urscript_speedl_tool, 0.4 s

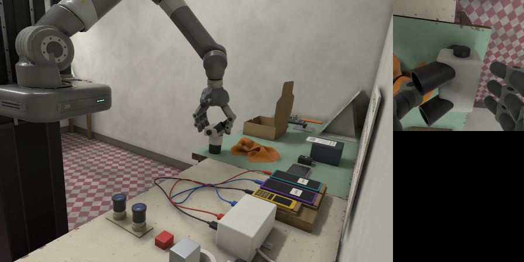R 97 275 1036, 10 98 19, -87 0 49, 87, tips 0 -56 176, 30 54 178, 0 54 178, -30 54 178. Camera 1146, 2 28 96, 100 -7 0

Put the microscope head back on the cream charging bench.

speedl(in_tool([0.003, 0.002, 0.012, 0.00, 0.00, 0.00]), a=5)
rq_move(108)
set_thumb([0.000, 0.000, 0.000])
set_index([0.000, 0.000, 0.000])
set_middle([0.000, 0.000, 0.000])
set_ring([0.000, 0.000, 0.000])
